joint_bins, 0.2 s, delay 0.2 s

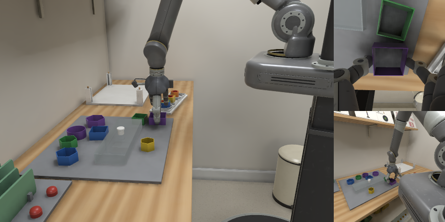R joints -7 43 0 117 -15 22 76, 528 46 50, 2 -5 -100, 42 -90 6, 66, tips 0 -46 176, 30 117 164, 0 43 178, -30 117 163. Torso joints 842. Camera -11 1010 472, 43 -83 -35, -89 -46 -1

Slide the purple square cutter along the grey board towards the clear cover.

118 128 127 129 131 127 135 85 128 128 128 128 128 128 128 128 128 128 127 129 128
